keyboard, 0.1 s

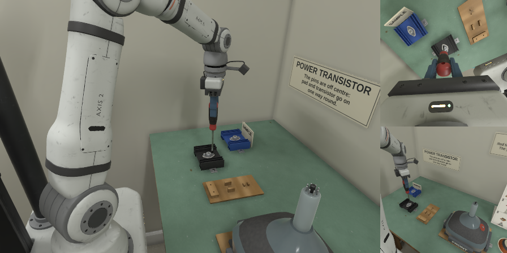R 76 328 725, 0 100 -1, -22 -1 -98, 31. Camera 1285, -1 47 88, 100 1 0

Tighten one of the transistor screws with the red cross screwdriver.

> e12 x9
